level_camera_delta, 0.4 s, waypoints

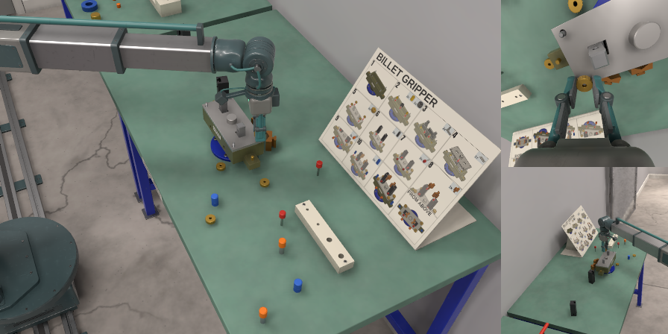R 26 913 986, 1 100 0, -13 0 99, 24. Base. Camera 1027, 0 73 69, 100 0 0

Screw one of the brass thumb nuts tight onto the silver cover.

R500502500500475500515 B500500500
